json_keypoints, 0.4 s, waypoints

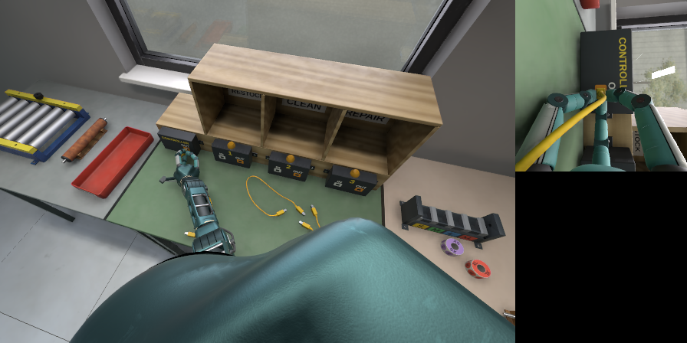R 690 -206 51, 86 -51 -7, -23 -50 84, 5, tips 0 -15 151, 12 7 151, -3 2 150. Base. Head -43 57. Camera 80 -47 768, 39 -37 -84, -69 -73 0
{"arm": {"points": [586.6, -144.4, 59.0, 692.4, -199.3, 40.3, 686.7, -211.8, 61.3], "thumb": [0.0, -14.7, 150.7], "index": [12.0, 6.9, 150.8], "middle": [-3.5, 2.0, 150.1]}, "base": [0.0, 0.0, 0.000], "head": [-0.757, 0.999]}

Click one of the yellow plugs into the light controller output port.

{"arm": {"points": [598.6, -139.3, 61.9, 700.9, -198.2, 31.0, 689.9, -220.1, 66.9], "thumb": [1.0, 13.9, 130.6], "index": [-19.1, -17.1, 120.7], "middle": [17.6, -11.0, 133.0]}}
